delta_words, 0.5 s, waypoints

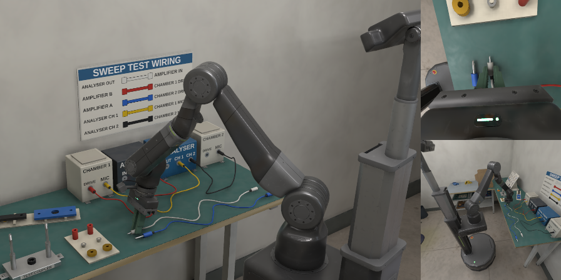R -203 974 1561, -20 97 -16, -61 0 80, 12. Base. Camera 989, 1 39 92, 100 -4 0

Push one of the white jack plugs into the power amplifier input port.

R up 60 away 20 cw 14 close 12 B500500500
